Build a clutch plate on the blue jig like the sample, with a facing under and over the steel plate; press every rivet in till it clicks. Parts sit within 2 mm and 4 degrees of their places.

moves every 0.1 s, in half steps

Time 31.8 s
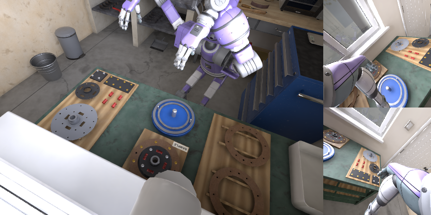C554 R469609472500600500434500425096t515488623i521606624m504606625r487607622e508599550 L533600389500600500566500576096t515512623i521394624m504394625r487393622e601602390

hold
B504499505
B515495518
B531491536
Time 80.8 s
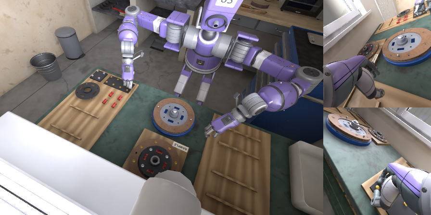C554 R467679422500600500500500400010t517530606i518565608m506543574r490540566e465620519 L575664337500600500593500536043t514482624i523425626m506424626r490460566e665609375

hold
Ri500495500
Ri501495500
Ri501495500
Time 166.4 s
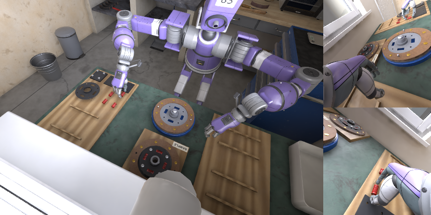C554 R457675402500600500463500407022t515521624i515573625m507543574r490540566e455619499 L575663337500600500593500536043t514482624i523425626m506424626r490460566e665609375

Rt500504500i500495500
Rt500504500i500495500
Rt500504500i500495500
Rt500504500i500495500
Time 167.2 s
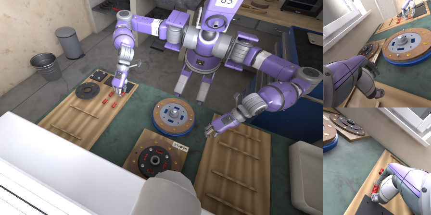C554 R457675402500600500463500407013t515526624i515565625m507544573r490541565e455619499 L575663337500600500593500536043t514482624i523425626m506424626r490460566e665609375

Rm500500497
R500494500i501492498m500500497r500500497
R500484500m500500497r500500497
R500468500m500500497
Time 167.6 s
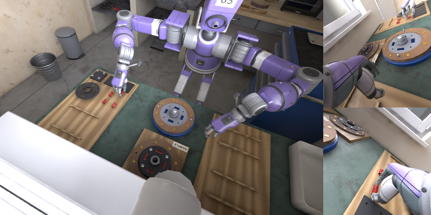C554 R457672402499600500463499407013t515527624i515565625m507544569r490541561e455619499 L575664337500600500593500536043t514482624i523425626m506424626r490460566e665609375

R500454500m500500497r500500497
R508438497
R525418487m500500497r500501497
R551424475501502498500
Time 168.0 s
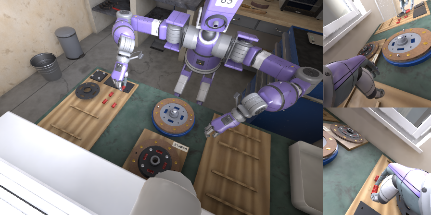C554 R461658400499600499463499407013t515527624i515565625m507544565r490541558e454618498 L575663337500600500593500536043t514482624i523425626m506424626r490460566e665609375

R577454461
R593484454m500501498r500501499
R599498451500502500500
R603500449e490474396
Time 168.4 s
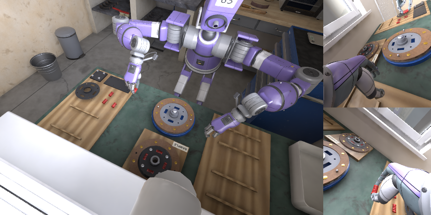C554 R480655391500600500462500408014t515527624i515565625m507545563r490542556e451618481 L575663337500600500593500536043t514482624i523425626m506424626r490460566e665609375

R602500451e500466391
R603498449
R605502451
R600500450498502499500
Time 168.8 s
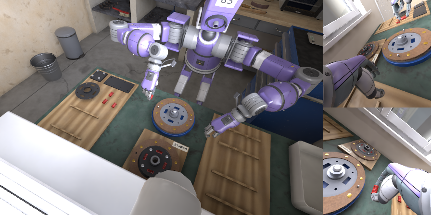C554 R501655381500600500461500408014t515527624i515565625m507545563r490542556e453613457 L575664337500600500593500536043t514482624i523425626m506424626r490460566e665609375

R599502451e543484381
R589512456
R573528466500500500500
R545542479500502500500
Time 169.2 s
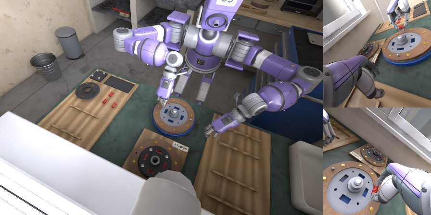C554 R518659372500600500460500408014t515527624i515565625m507545563r490542556e461612435 L575664337500600500593500536043t514482624i523425626m506424626r490460566e665608375

R521540489
R508534497
R503526500
R500516500
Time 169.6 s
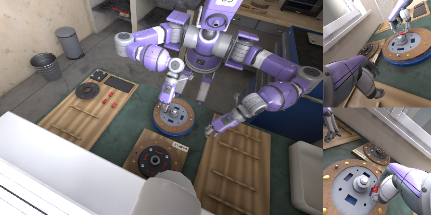C554 R520665371500600499460499408014t515527624i515565625m507545563r490542556e463616432 L575663337500600500593500536043t514482624i523425626m506424626r490460566e665608375

hold
hold
hold
R501506498500502500500
R500512497
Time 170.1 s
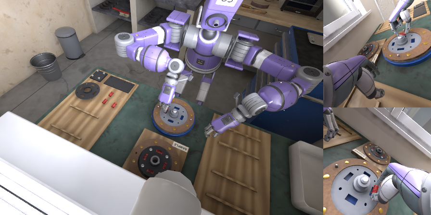C554 R520666371500600499459499409014t515527624i515565625m507545563r490542556e463617432 L575663337500600500593500536043t514482624i523425626m506424626r490460566e665608375

R500514497
R500510500500502500500
hold
R500502500
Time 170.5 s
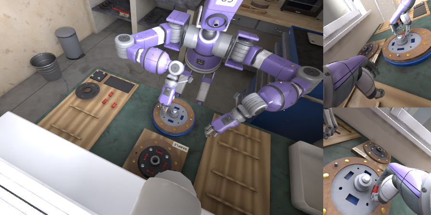C554 R520668371500600499458499409014t515527624i515565625m507545563r490542556e464618431 L575663337500600500593500536043t514482624i523425626m506424626r490460566e665608375

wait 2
Rt501507499i501494499
Rt500502500i500498500
Rt500499500i500501500
Rt500498500
Rt500498500i500502500
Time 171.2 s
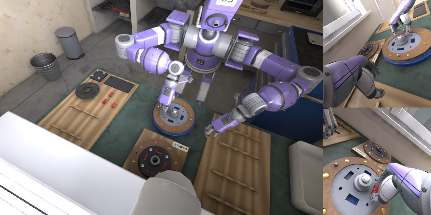C554 R520668371500600499458499409016t515525625i515567626m507545563r490542556e464618431 L575663337500600500593500536043t514482624i523425626m506424626r490460566e665608375

Rt500498500i500502500
Rt500495500i500506500m500500502r500499501
Rt500494500i500507500m500499506r500499505
Rr500498506
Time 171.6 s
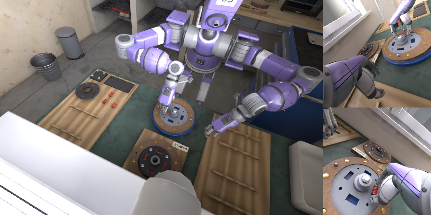C554 R520668371500600499458499409024t515519625i515573626m507544567r490541559e464618431 L575663337500600500593500536043t514482624i523425626m506424626r490460566e665608375

Rm499500506r500499506
Rm499500505r500499505
Rm500500504
Rm500500502r500500502
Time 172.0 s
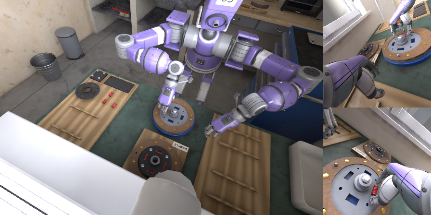C554 R520668371500600499458499409026t515518625i515575626m506544573r490540565e464618431 L575663337500600500593500536043t514482624i523425626m506424626r490460566e665608375

R500492500m500500502
R500482500
R499468502
R492460503
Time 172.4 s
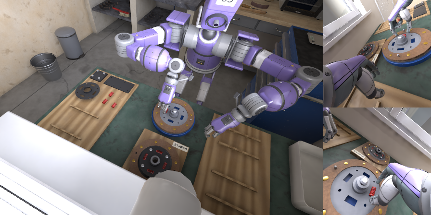C554 R519664371500600499458499409026t515518625i515575626m506544574r490540566e464616431 L575664337500600500593500536043t514482624i523425626m506424626r490460566e665608375

R471454512
R447454520
R424466529e461480580
R409486534
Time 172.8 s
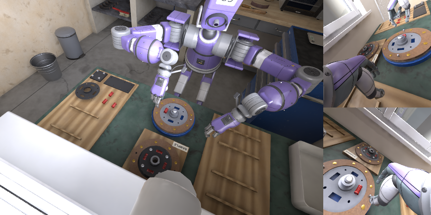C554 R507656376500600499458499409026t515518625i515575626m506544574r490540566e458613441 L575663337500600500593500536043t514482624i523425626m506424626r490460566e665608375

R399496536
R400502538
R402500536
R402500536
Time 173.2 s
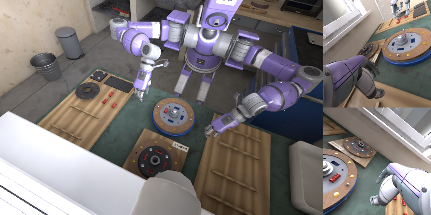C554 R487656383500600499458499409026t515518625i515575626m506544574r490540566e452614464 L575664337500600500593500536043t514482624i523425626m506424626r490460566e665608375

R400500538
R402500536
R399502536
R402500536
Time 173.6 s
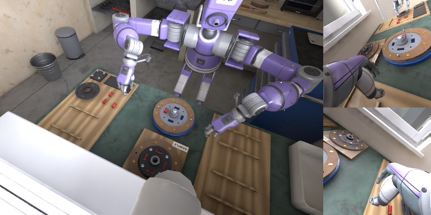C554 R466656391500600499458500409026t515518625i515575626m506544574r490540566e451616483 L575663337500600500593500536043t514482624i523425626m506424626r490460566e665608375

R400500538
R403504537500498500500
R407518536
R417532531
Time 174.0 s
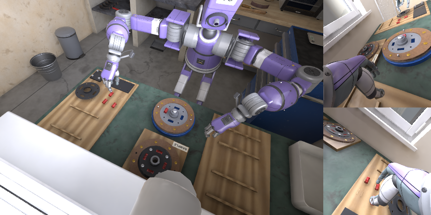C554 R446658399500600499459500409026t515518625i515575626m506544574r490540566e454616495 L575663337500600500593500536043t514482624i523425626m506424626r490460566e665608375

R445544521
R471548512
R492542503
R498530499
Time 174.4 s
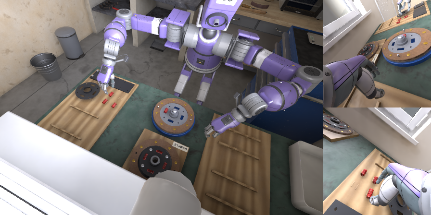C554 R441667401500600499459500409027t515518625i515575626m506544574r490540566e455617498 L575664337500600500593500536043t514482624i523425626m506424626r490460566e665608375

R501518498
hold
hold
hold
R502510501e500512500 Le500510500
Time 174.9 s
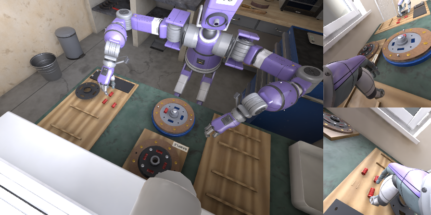C554 R441668401500600499459499409027t515518625i515575626m506544574r490540566e454617498 L575663337500600500593500536043t514482624i523425626m506424626r490460566e665608375

R502522501502502501500
R502526501
R500520500500502500500
R500518500500502500500
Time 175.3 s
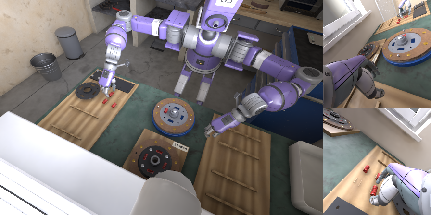C554 R441673401500600500458500409027t515518625i515575626m506544574r490540566e454619498 L575663337500600500593500536043t514482624i523425626m506424626r490460566e665609375

R500514500
R500506500500502500500
hold
R500500500
hold
Rt500504500i500496500
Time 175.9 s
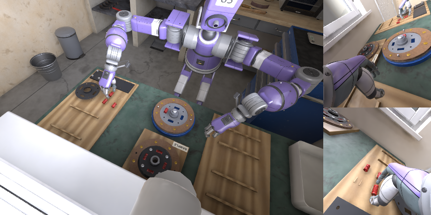C554 R441675401500600500457500410027t515518625i515575626m506544574r490540566e454619498 L575663337500600500593500536043t514482624i523425626m506424626r490460566e665609375

Rt500506500i500494500
Rt500506500i500494500
Rt500505500i500494500
Rt500505500i500494500
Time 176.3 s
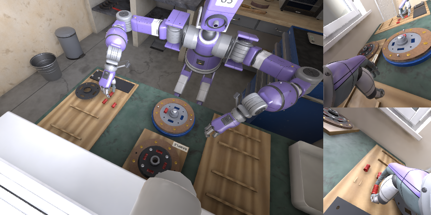C554 R441675401500600500457500410017t515524625i515568626m506544574r490540566e454619498 L575663337500600500593500536043t514482624i523425626m506424626r490460566e665609375

Rt500505500i500494500
Rt500501499i500497499
Rt501505498i501494498m500500499r500500499
Rt501510497i501490497m500500497r500500497
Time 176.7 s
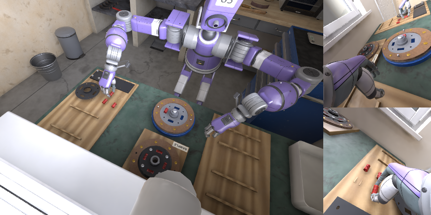C554 R441675401500600500457500410014t515526624i515565626m506544574r490540566e454619498 L575663337500600500593500536043t514482624i523425626m506424626r490460566e665609375

Ri501491498
R500498500m500500497r500500497
R500490500m500500497r500500497
R500478500500498500500m500500497
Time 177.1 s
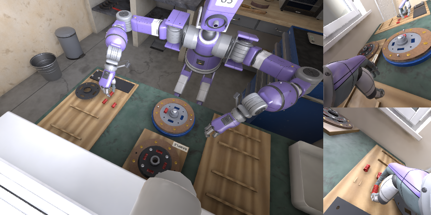C554 R441674401500600500457500410013t515527624i515565626m506544570r490540562e454619498 L575663337500600500593500536043t514482624i523425626m506424626r490460566e665609375

R500462500500486500500m500500497r500500497
R503448500500472500500
R513428498500464500500m500500497r500501497
R529420494500462500500
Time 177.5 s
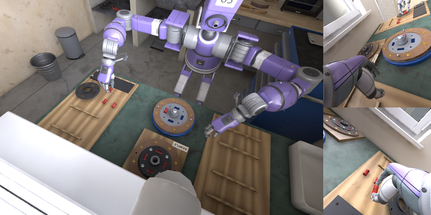C554 R442664401500600500472500404013t515527624i515565626m506544567r490541558e455618499 L575663337500600500593500536043t514482624i523425626m506424626r490460566e665609375

R560436483500462500500m500500497r500501498
R586466477501462498500
R599490475501462498500
R605498475500462500500m500501498r500501499
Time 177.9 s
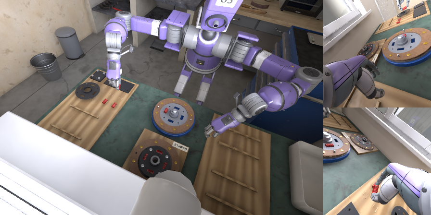C554 R458655397500600500499500400013t515527624i515565626m506544564r490541557e453617494 L575664337500600500593500536043t514482624i523425626m506424626r490460566e665609375

R605500475500464500500
R603500473500464500500
R602500475501464498500e490500448
R605500475500462497500e492494442
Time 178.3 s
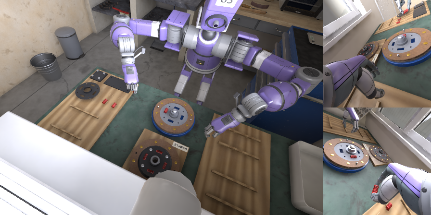C554 R479655392499600500525501403014t515527624i515565626m506545562r490542556e451618485 L575664337500600500593500536043t514482624i523425626m506424626r490460566e665609375

R603498473498462499500e496496432
R603500473500464500500
R603500473501464498500
R602500475500464497500
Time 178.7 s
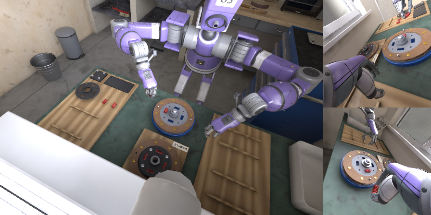C554 R501655386499600500550501413014t515527624i515565626m506545562r490542556e451618470 L575663337500600500593500536043t514482624i523425626m506424626r490460566e665609375

R605500475498462499500
R602500475498464499500e518500410
R602502475500464500500e525500405
R598506474500464500500t500508498r500501500e528500410
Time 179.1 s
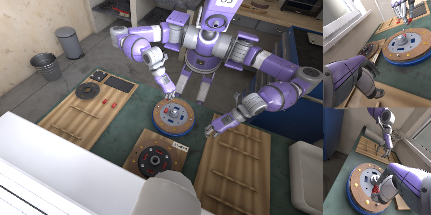C554 R522655381500600500571500429014t515527624i515565626m506545562r490542556e454619451 L575663337500600500593500536043t514482624i523425626m506424626r490460566e665609375

R581524481500462500500
R556536485498464499500
R531542492498464499500
R514536496498466499500
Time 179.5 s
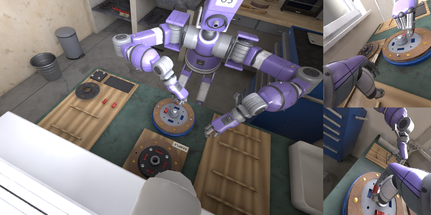C554 R535661378500600500587500450014t515527624i515565626m506545562r490543556e460622438 L575664337500600500593500536043t514482624i523425626m506424626r490460566e665609375

R503528500500478500500
R500520500
R500510500
R500504500
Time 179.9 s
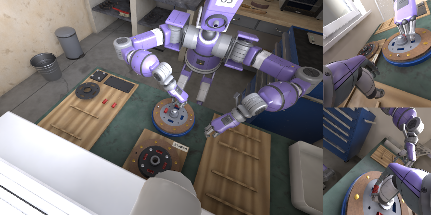C554 R535666378500600500591500459014t515527624i515565626m506545562r490543556e460625437 L575663337500600500593500536043t514482624i523425626m506424626r490460566e665609375

hold
hold
R499508502
R497514500500502500500
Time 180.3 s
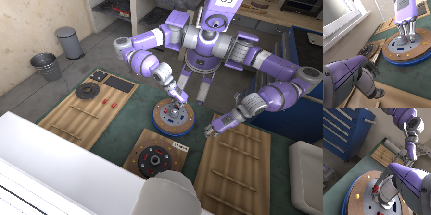C554 R535667378500600500591500459014t515527624i515565626m506545562r490543556e460626437 L575663337500600500593500536043t514482624i523425626m506424626r490460566e665609375

R497516500
R500510500500504500500
hold
hold
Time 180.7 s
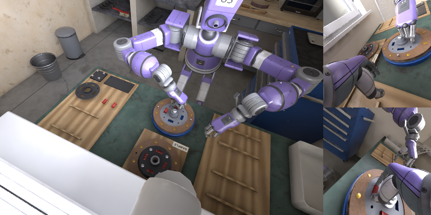C554 R535669378500600500590500457014t515527624i515565626m506545562r490543556e460627438 L575663337500600500593500536043t514482624i523425626m506424626r490460566e665609375

hold
Rt500504500i501495499
Rt501500500i500499500
Rt500499500i500501500
Rt500499500i500502500
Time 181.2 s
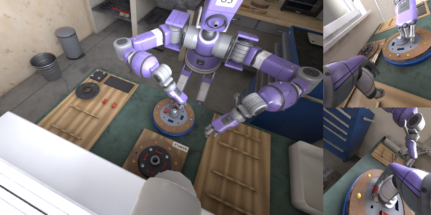C554 R535669378500600500590500457016t515525624i515566626m506545562r490543556e460627438 L575663337500600500593500536043t514482624i523425626m506424626r490460566e665609375

Rt500498500i500502500
Rt500497500i500503500
Rt500493500i500508500m500499504r500498504
Rt500495500m500499506r500497506
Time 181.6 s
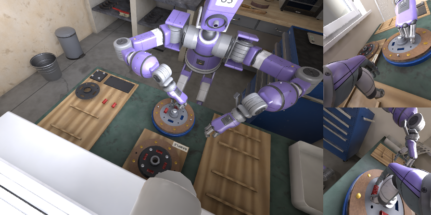C554 R535668378500600500590500457021t515521624i515571626m506544563r490543557e460627438 L575663337500600500593500536043t514482624i523425626m506424626r490460566e665609375

Rm500500507r500497507
Rm500500506r500499506
Rm500500505
Rm500500504
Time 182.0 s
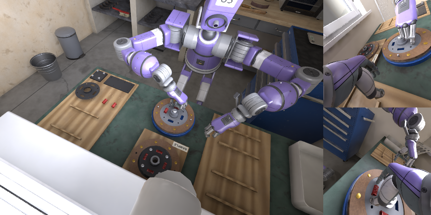C554 R535668378500600500590500457026t515518624i515575626m506544572r490540565e460627438 L575663337500600500593500536043t514482624i523425626m506424626r490460566e665609375

R500496500m500500502r500500501
R500490500
R498480499
R497470500
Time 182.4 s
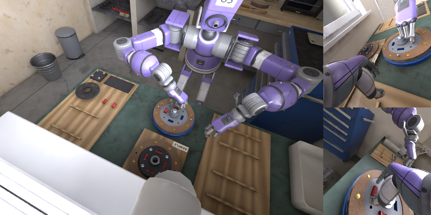C554 R535666378500600500590500457027t515518624i515575626m506544574r490540566e460626437 L575663337500600500593500536043t514482624i523425626m506424626r490460566e665609375

R489460501500508500500
R472452502501522498500e485468524
R451456502500534500500
R431472503500540500500
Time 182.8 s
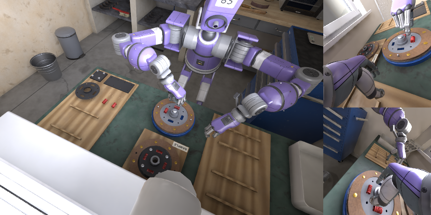C554 R530658378500600500584500445027t515518624i515575626m506544574r490540566e458620442 L575664337500600500593500536043t514482624i523425626m506424626r490460566e665610375

R415484503500540500500
R409496503500540500500
R411500504500538500500
R411502504500538500500
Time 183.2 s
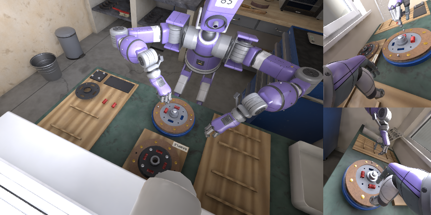C554 R512656379500600500565500424027t515518624i515575626m506544574r490540566e453620456 L575663337500600500593500536043t514482624i523425626m506424626r490460566e665609375

R409500503500540500500e488494562
R412500503500538500500e492490554
R412500503500538500500
R409502503500540500500
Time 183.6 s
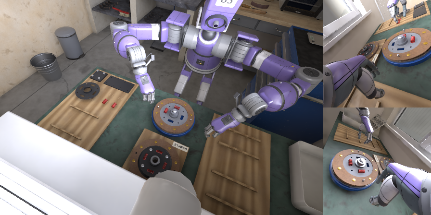C554 R493656379501600500541499409027t515518624i515575626m506544574r490540566e451619467 L575664337500600500593500536043t514482624i523425626m506424626r490460566e665609375

R409500503502540501500
R411500504502540501500
R412500503500538500500
R411500504499538502500
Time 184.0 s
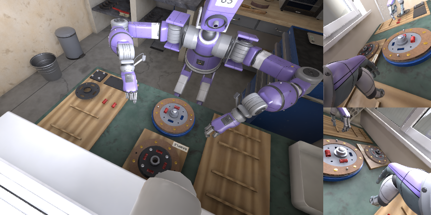C554 R475656380501600500514500401027t515518624i515575626m506544574r490540566e451619475 L575664337500600500593500536043t514482624i523425626m506424626r490460566e665609375

R409500503499538502500
R412502503500540500500
R415512503500540500500
R425532503502538501500e500500506
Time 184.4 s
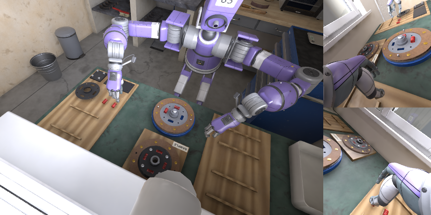C554 R457657381501600499486500401027t515518624i515575626m506544574r490540566e451619479 L575663337500600500593500536043t514482624i523425626m506424626r490460566e665609375

R442544502502540501500e500502506
R470544501499538502500
R490542499499530502500
R498532499499516502500
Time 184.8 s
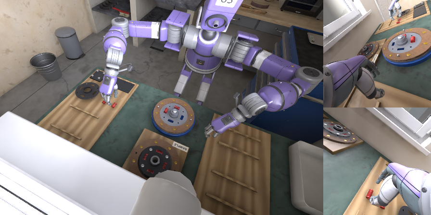C554 R449666381500600500461500408027t515518624i515575626m506544574r490540566e451620479 L575664337500600500593500536043t514482624i523425626m506424626r490460566e665609375

R500520500
hold
hold
hold
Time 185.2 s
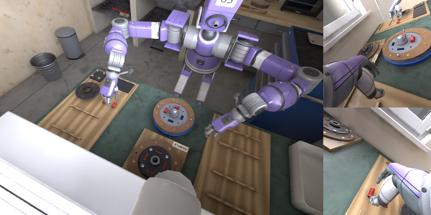C554 R448668381500600499459499409027t515518624i515575626m506544574r490540566e451621479 L575663337500600500593500536043t514482624i523425626m506424626r490460566e665609375

R502512501
R502524501
R502528501503502500500
R500522500
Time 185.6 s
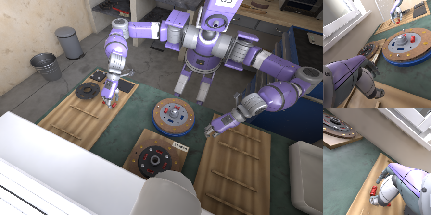C554 R449673381500600500459500409027t515518624i515575626m506544574r490540566e451622479 L575663337500600500593500536043t514482624i523425626m506424626r490460566e665609375

R500516500
R500512500
hold
hold
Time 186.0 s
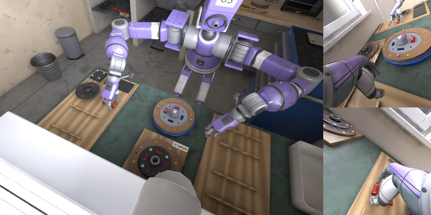C554 R449675381500600500458500409027t515518624i515575626m506544574r490540566e451622478 L575663337500600500593500536043t514482624i523425626m506424626r490460566e665609375

hold
Rt500505500i500493500
hold
Rt500505500i500493499
Rt500504500i500493499
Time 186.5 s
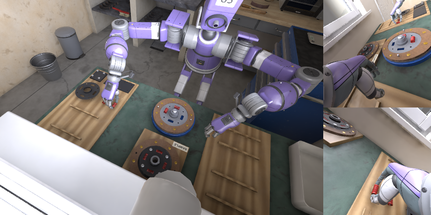C554 R449675381500600500459500409018t515523624i515568625m507544574r490540566e451622478 L575663337500600500593500536043t514482624i523425626m506424626r490460566e665609375

Rt500504500i500494500
Rt500504500
Rt500502499i500499499
R500502500t501506499i501495498m500500498r500500498
